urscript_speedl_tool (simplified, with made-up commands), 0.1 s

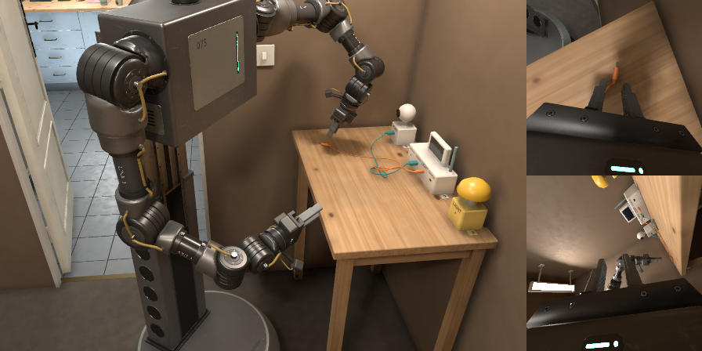R 140 731 974, 77 -18 61, -12 90 42, 30. L 263 777 1543, -34 92 20, 55 2 84, 28. Base. Camera 849, 0 53 85, 100 0 0

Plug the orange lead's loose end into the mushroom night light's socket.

right: speedl(in_tool([0.000, 0.000, 0.000, 0.00, 0.00, 0.00]), a=5)
right: rq_move(186)
left: speedl(in_tool([0.016, 0.003, 0.016, 0.04, 0.05, -0.13]), a=5)
left: rq_move(190)
set_base([0.000, 0.000, 0.00])
